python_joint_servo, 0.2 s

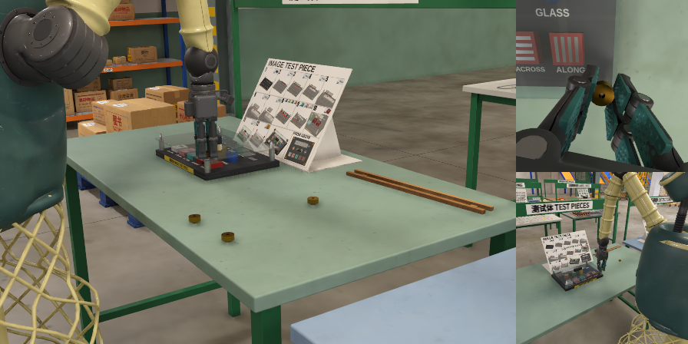R joints 145 1 -5 138 18 -7 25, 493 -260 80, 0 0 -100, -74 -67 0, 20. Torso joints 681. Base. Camera -847 -1113 466, 85 45 -27, 46 -89 -3
arm.servo_j([2.529, 0.013, -0.091, 2.405, 0.307, -0.130, 0.443])
arm.gripper.move(0.020)
torso.move(0.681)
base.move(0.000, 0.000, 0.000)

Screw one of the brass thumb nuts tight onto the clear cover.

arm.servo_j([2.522, -0.020, -0.111, 2.403, 0.564, -0.147, 0.711])
arm.gripper.move(0.000)
